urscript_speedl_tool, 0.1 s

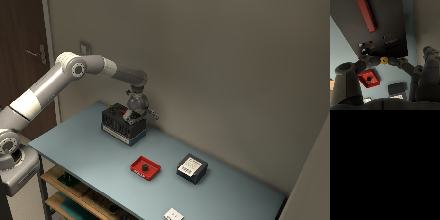R -47 1133 1461, 5 100 3, 83 -6 56, 18, tips 0 -24 157, 30 106 171, 0 17 159, -30 107 170. Base. Camera 1272, 5 58 81, 100 -9 0

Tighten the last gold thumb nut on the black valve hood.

speedl(in_tool([-0.008, 0.002, 0.000, 0.00, -0.11, 2.00]), a=5)
rq_move(250)
set_thumb([0.000, 0.000, 0.000])
set_index([0.000, -0.019, 0.009])
set_middle([0.000, -0.013, 0.002])
set_ring([0.000, -0.019, 0.009])
set_base([0.000, 0.000, 0.00])
